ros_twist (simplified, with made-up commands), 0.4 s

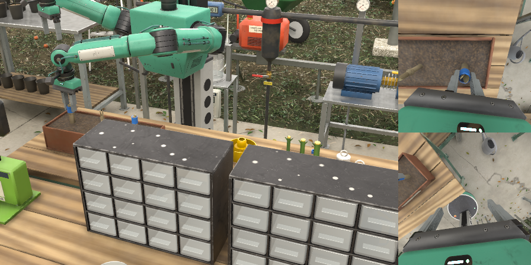R 507 -275 358, -1 0 -100, -26 -96 0, 110. L 690 -13 154, 1 0 -100, 3 -100 0, 26. Base. Camera 1763 1314 909, -73 -50 -47, -55 83 -2

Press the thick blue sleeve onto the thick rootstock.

right_twist: {linear: {x: -0.001, y: 0.000, z: 0.000}, angular: {x: 0.00, y: 0.00, z: 0.00}}
right_gripper: {position: 0.110}
left_twist: {linear: {x: 0.000, y: 0.000, z: 0.000}, angular: {x: -0.01, y: 0.00, z: 0.00}}
left_gripper: {position: 0.043}
cmd_vel: {linear: {x: 0.000, y: 0.000}, angular: {z: 0.000}}
